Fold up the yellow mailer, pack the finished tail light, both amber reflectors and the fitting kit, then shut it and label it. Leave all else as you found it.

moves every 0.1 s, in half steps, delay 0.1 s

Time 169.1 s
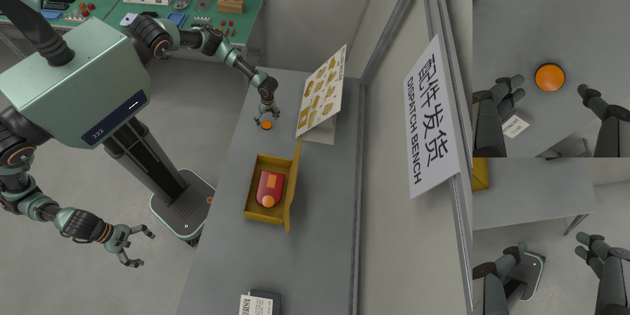C561 R399716276547587482464500407072t500455645i512544647m488544647e299679315 L518758438500600500410500457079t500548646i512453646m488452646e457661472

L498532500502500500500
L498524500
L498512500
hold
Li500499501
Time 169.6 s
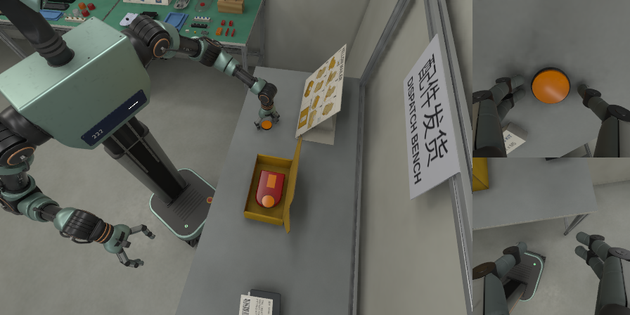C561 R399716276547587482464500407072t500455645i512544647m488544647e299679315 L518765438501600501410501456079t500548646i512453646m488453646e454668466

hold
Lt500495500i500505501m500505501
Lt500488500i500513500m500513500
hold
Lt500489500i500512500m500512500
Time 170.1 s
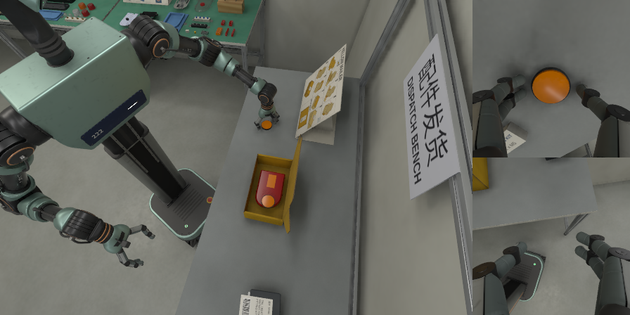C561 R398716276547587482464500407072t500455645i512544647m488544647e299679315 L518765438501600501410501456070t500544646i512457646m488458647e454668467

Lt500489500i500512500m500512500
Lt500488500i500510500m500505500
L498506502t500494500i500505500m500505500
Lt500498499i500501500m500502500
Lt500495499i500504500m500504500
Lt500491498i500506499m500507499
Lt500490498
Lt500490498i500506499m500507499
Lt500490499i500507499
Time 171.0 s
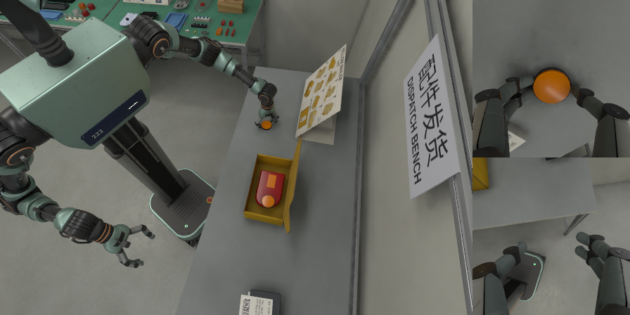C561 R399716276547587482464500407072t500455645i512544647m488544647e299679315 L518765438501600501410501457054t500537645i512466646m488467646e454668466

Lm500507499
hold
L498504502
L498494502
L498480502
L498456496
L498436488500502500500
L496422464500506500500
L496418436500510500500
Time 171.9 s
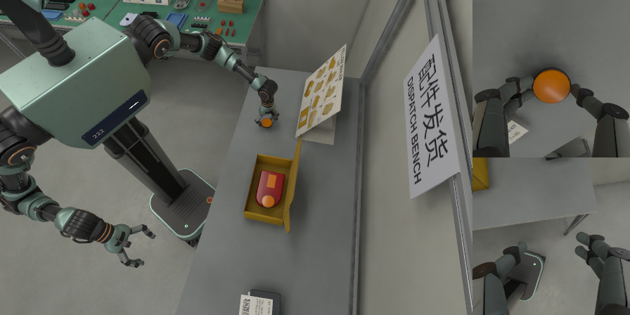C561 R399716276547587482464500407072t500455645i512544647m488544647e299679315 L518758437500600501410500457053t500537645i512466646m488467646e456662471

L496428410500512500500
L496448394500512500500
L496466384498512500500
L495476380498512500500
L495482378500512500500
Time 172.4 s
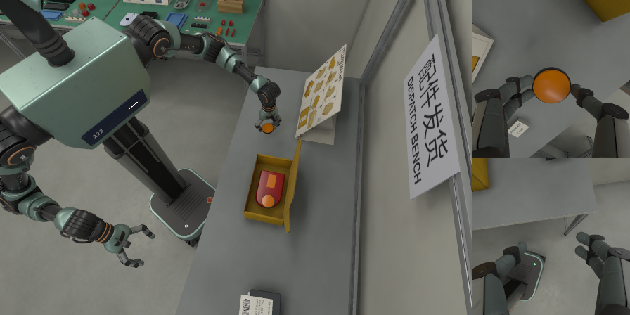C561 R399716276547587482464500407072t500455645i512544647m488544647e299679315 L517743415501600500406501466053t500537645i512466646m488467646e459667465

L495482378500512500500
L495482376500512500500
L495482378500512500500
L496482382500512500500
L493482380500512500500
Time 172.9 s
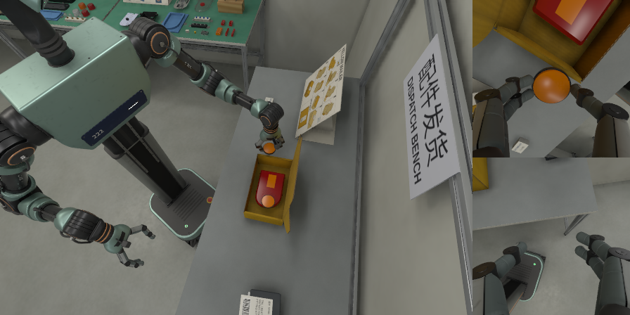C561 R399716276547587482464500407072t500455645i512544647m488544647e299679315 L517738383500600500403500476053t500537645i512466646m488467646e456685434

L494490382500512500500
L496500382500512500500
L496526390500512498500
L496550406500510498500
L496564438500506500500
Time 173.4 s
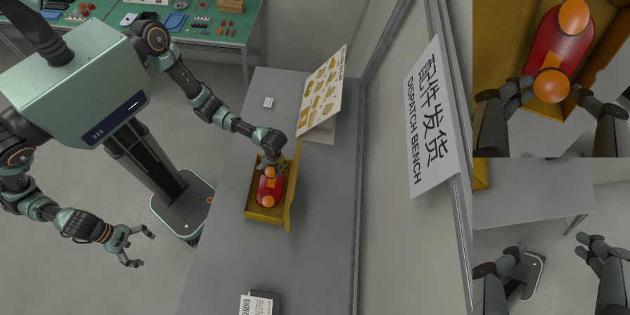C561 R399716276547587482464500407072t500455645i512544647m488544647e299679315 L516738352500600500401500487053t500537645i512466646m488467646e455686402

L498566466498504500500
L500556490
L500540500
L500520502
hold
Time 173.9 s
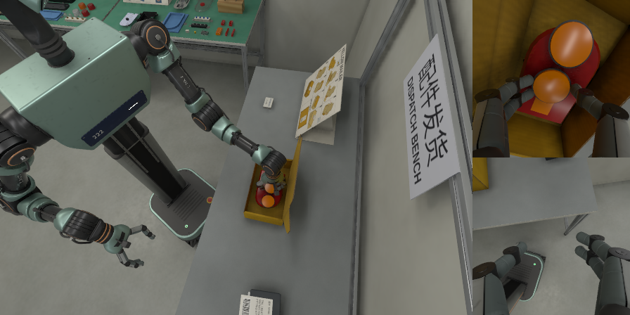C561 R399716276547587482464500407072t500455645i512544647m488544647e298679315 L516753343500600500400500490053t500537645i512466646m488467646e455684393

hold
hold
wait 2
L500498504
L502498506
hold
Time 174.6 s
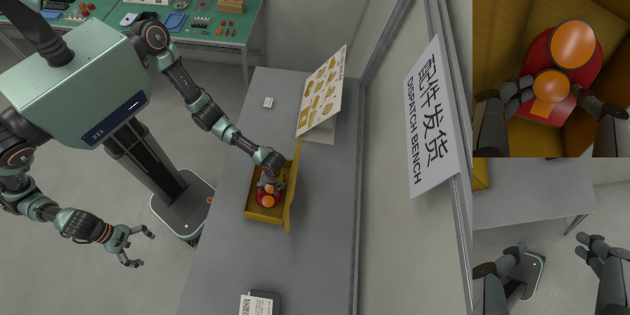C561 R399716276547587482464500407072t500455645i512544647m488544647e298679315 L516754343500600500401500490053t500537645i512466646m488467646e455684393

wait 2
Lt500495500i500503500m500504500
Lt500499500i500501500m500501500
Lt500501500i500499500m500498500
Lt500503500i500497500m500497500
Lt500504500i500496500m500496500
Lt500508500i500492500m500492500
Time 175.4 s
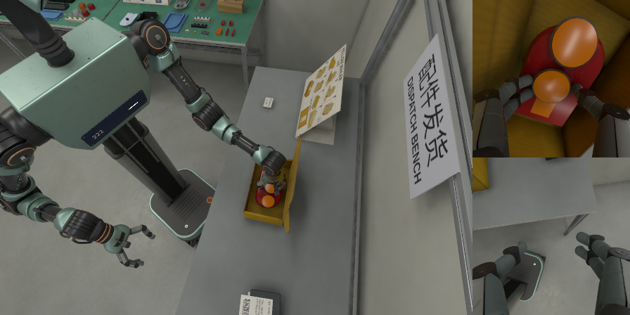C561 R399716276547587482464500407072t500455645i512544647m488544647e298679315 L516754344500600500401500490058t500539646i512464646m488464647e455684394

Lt500505500
Lm500494500
hold
hold
Li500499500
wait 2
L498470506500498500500t500508500i500491500m500492500
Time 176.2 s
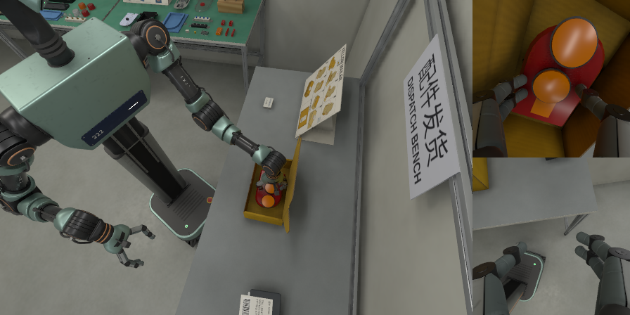C561 R399716276547587482464500407072t500455645i512544647m488544647e298679315 L516754344500600500401500490071t500545646i512457646m488456647e455684394

L500442514502494500500t500511500i500489500m500489500
L502420538502484500500
L500418564504476502500m500495500
L502432592504470504500
L504456608504470504500
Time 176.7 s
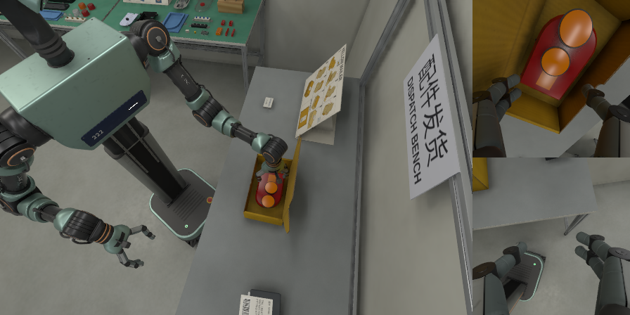C561 R399717276547587482464500407072t500455645i512544647m488544647e298679315 L517739352500600502402500478092t500555646i512446647m488446647e455686400

L507478622504468504500
L507492624504470504500
L507500622504470504500
L507506624506470502500
L507508622506468502500
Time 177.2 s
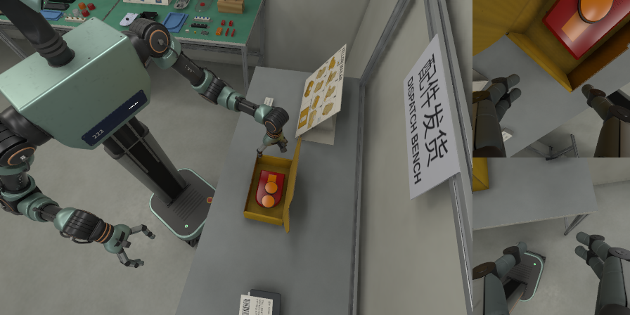C561 R399716276547587482464500407072t500455645i512544647m488544647e298679315 L518735383496600504412499452092t500555646i512446646m488446647e459685427

L505508624504468504500
L505506624504468504500
L505506624504470502500
L507506624504470502500
L505506622504470502500
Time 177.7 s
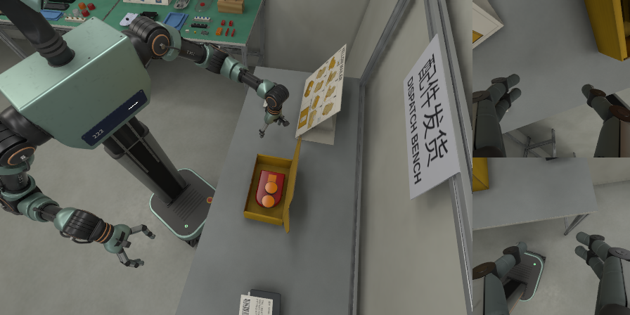C561 R399716276547587482464500407072t500455645i512544647m488544647e298679315 L520737414492599507428499430092t500555646i512446646m488446647e462671457

L505506624504468502500
L505506620504470502500
L505506620504470502500
L505508624504470504500
L505512620504470504500
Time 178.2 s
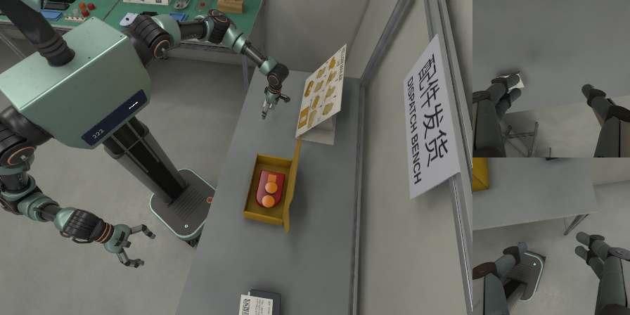C561 R399716276547587482464500407072t500455645i512544647m488544647e299679315 L521740445488599508450501413092t500555646i512446646m488446647e466647475

L507520620504470502500
L506536610504474500500
L502548598504480500500
L498536556502488502500
L496516522
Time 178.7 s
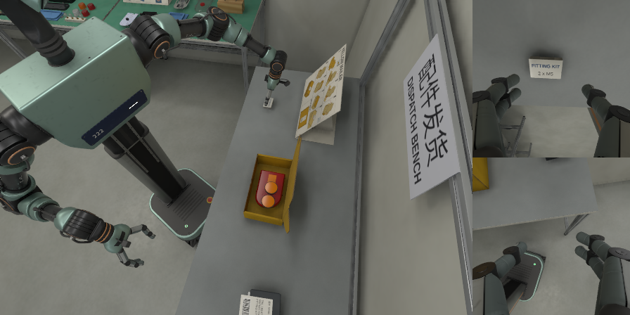C561 R399716276547587482464500407072t500455645i512544647m488544647e299679315 L522748473484599507471502404092t500555646i512446646m488446647e465645477

hold
hold
hold
hold
L498496498
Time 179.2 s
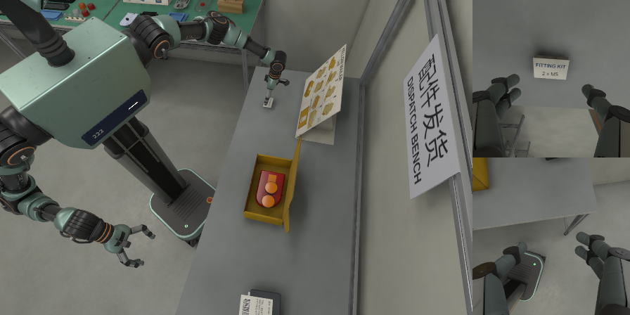C561 R399716276547587482464500407072t500455645i512544647m488544647e299679315 L522749474484598507471502404092t500555646i512446646m488446647e465649475

L498496496
hold
L496498498
hold
hold
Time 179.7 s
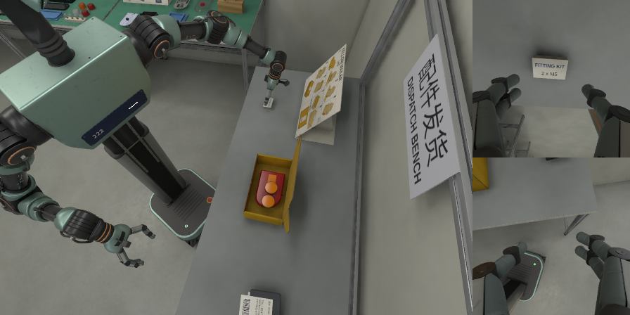C561 R399716276547587482464500407072t500455645i512544647m488544647e299679315 L522749474484598507471502404092t500555646i512446646m488446647e465648476

L500528504500498498500
L500558508
L498564504500498500500
L500552502
L500538500
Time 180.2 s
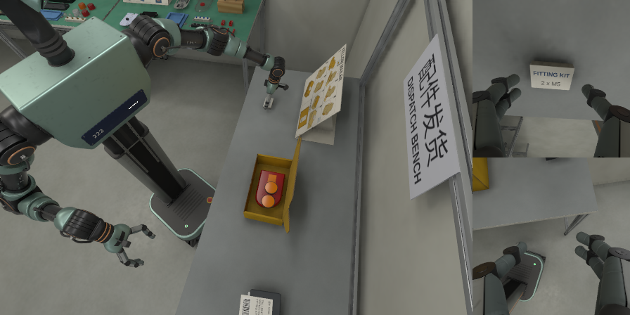C561 R399716276547587482464500407072t500455645i512544647m488544647e299679315 L522759475484598507473502404092t500555646i512446646m488446647e464658469

L498528500
L498514500
hold
L498498500
hold
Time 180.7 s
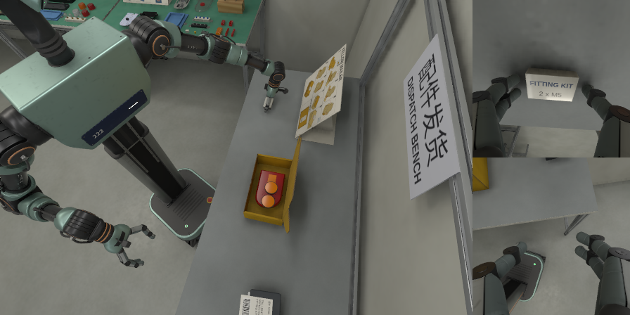C561 R399716276547587482464500407072t500455645i512544647m488544647e299679315 L523764475484598507473503404092t500555646i512446646m488446647e465664463

Lt500495500i500505500m500504500
Lt500487500i500512500m500512500
Li500512500
Li500512500m500512500
Lt500496500i500512500m500512500
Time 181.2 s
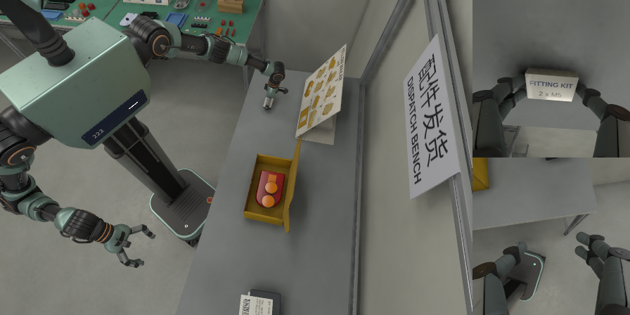C561 R399716276547587482464500407072t500455645i512544647m488544647e299679315 L522764475484598507473503404071t500544646i512456646m488456647e465664463

Lt500497500i500505500m500505500
Lt500505500i500501500m500500499
Lt500500499i500501500m500501500
Lt500497500i500503500m500503500
Lt500496500i500505500m500505500
Lt500493500i500509499m500508499
Lm500508499
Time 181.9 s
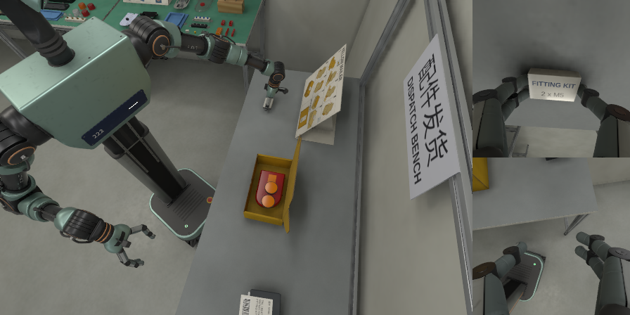C561 R399716276547587482464500407072t500455645i512544647m488544647e299679315 L522764475484598507473503404067t500545646i512462647m488461647e465664463

Lt500492499
L498494500
L498482498
L498466496
L498448486500508500500
L498436470500520500500
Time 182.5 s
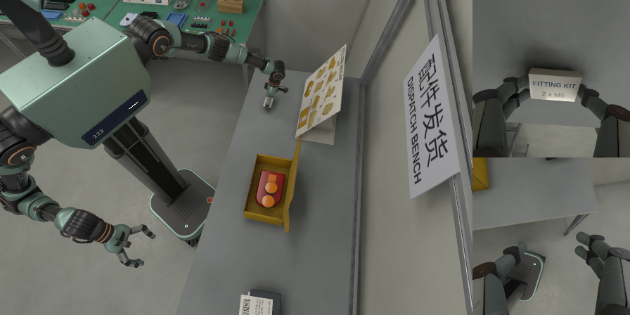C561 R399716276547587482464500407072t500455645i512544647m488544647e299679315 L523761474484598507473503404065t500545645i512463647m488463646e464661466

L496430438500532500500
L494434408500540500500
L494446388500544500500
L494460382500544502500
L495472374498544502500
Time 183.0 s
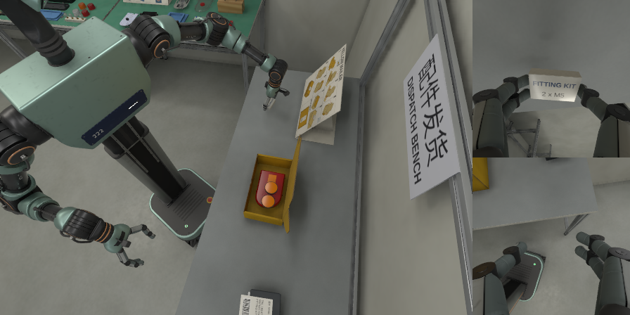C561 R399716276547587482464500407072t500455645i512544647m488544647e299679315 L522746458487598512447504415065t500545645i512463647m488463646e464650475

L495478374498544500500
L493482376500544500500
L493482378500544500500
L493484376500544500500
L495484378500544500500
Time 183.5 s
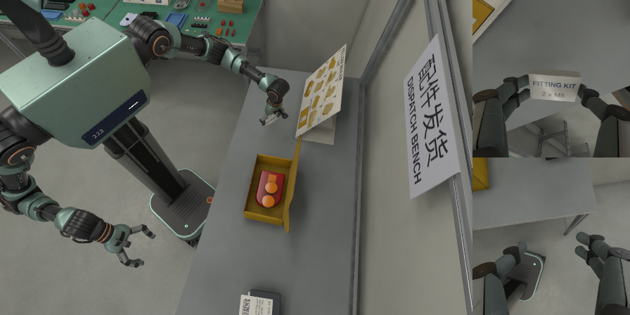C561 R399716276547587482464500407072t500455645i512544647m488544647e299679315 L521741426492598516418503442065t500545645i512463647m488463646e462667462

L493484376500544500500
L493482376500544500500
L493482376500546500500
L493484380500544500500
L493492380500544500500
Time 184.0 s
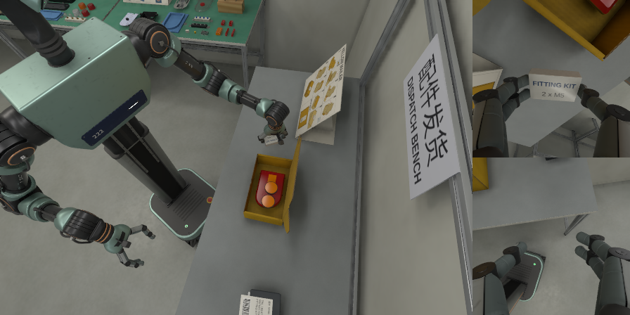C561 R399716276547587482464500407072t500455645i512544647m488544647e299679315 L521737394499598518402503479065t500545645i512463647m488463646e459684433

L495502378500546500500
L496524384500546500500
L496546398500542498500
L496562428500528498500
L496566458498516498500
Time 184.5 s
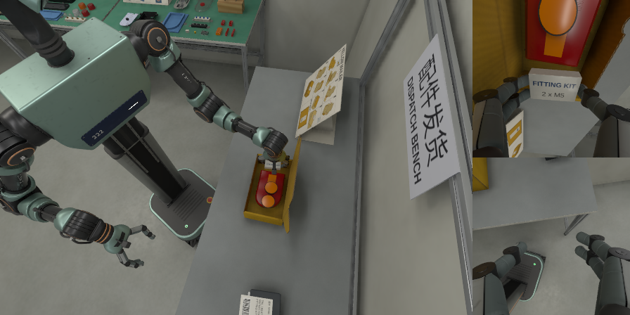C561 R399717276547587482464500407072t500455645i512544647m488544647e299679315 L520741364505598517402502517065t500545645i512463647m488463646e455686403

L498558486498506500500
L498542496
L500520500
hold
L500500502
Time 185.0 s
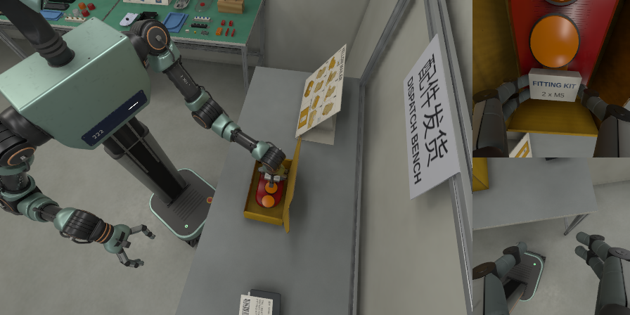C561 R399716276547587482464500407072t500455645i512544647m488544647e298679315 L520754358507598517403502525065t500545645i512463647m488463646e454685397

hold
hold
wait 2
L500498504
hold
L500498504
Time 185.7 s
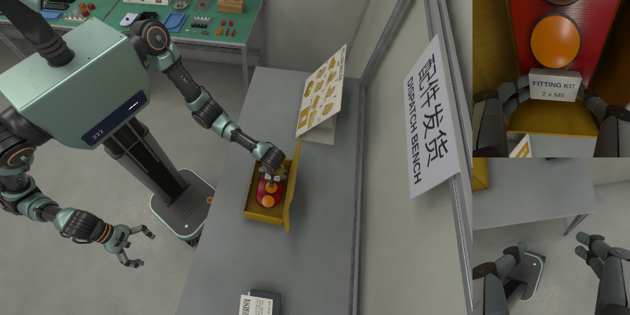C561 R399716276547587482464500407072t500455645i512544647m488544647e298679315 L520754358507598516403503524065t500545645i512463647m488463646e455685397

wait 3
Lt500496500i500503500m500503500
Lt500499500i500501500m500501500
Lt500502500i500498500m500498500
Lt500503500i500497500m500497500
Lt500504500i500496500m500496500
Lt500507500i500490500m500490500
Lt500504500
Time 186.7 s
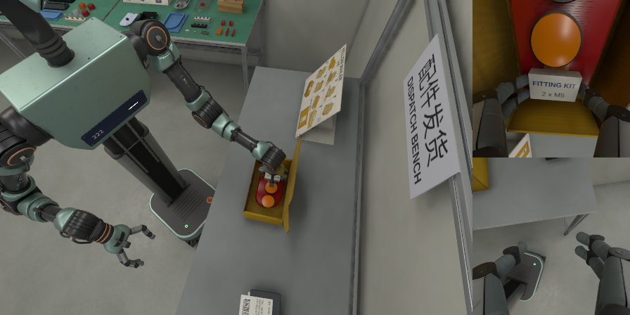C561 R399716276547587482464500407072t500455645i512544647m488544647e298679315 L520754358507598516403503524071t500548645i512460647m488460647e455685398

Lt500500501
Lt500498500
hold
Li500499500
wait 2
L494452504488488498500
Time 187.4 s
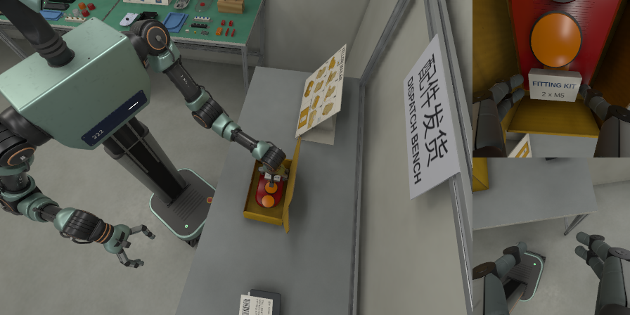C561 R399716276547587482464500407072t500455645i512544647m488544647e298679315 L520754358507598516403503524082t500550645i512451647m488451647e455685398

L488404508476476498500
L474384516466466496500
L458396520460460496500
L434416526456456496500
L412436532454454498500
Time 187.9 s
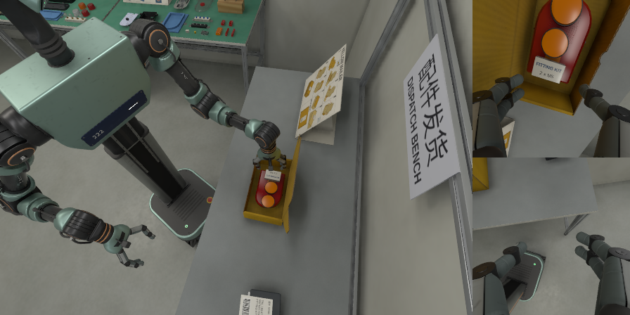C561 R399716276547587482464500407072t500455645i512544647m488544647e298679315 L514732360509599493400509498082t500550645i512451647m488451647e451689413

L396452536454454498500
L388454538452452498500
L386456536456458498500
L384456534462466498500
L414466522476478500500
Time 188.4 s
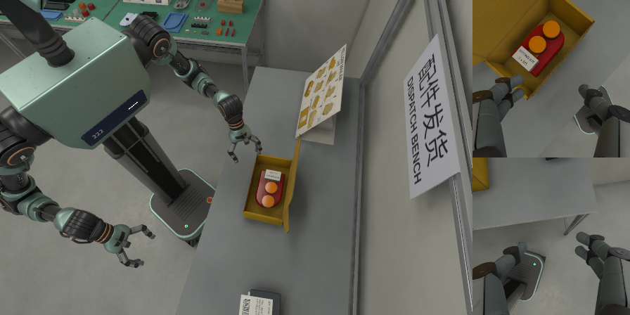C561 R399716276547587482464500407072t500455645i512544647m488544647e299679315 L488720368521590462409503458082t500550645i512451647m488451647e435685452

L460482508
L494496500498498500500
hold
hold
hold
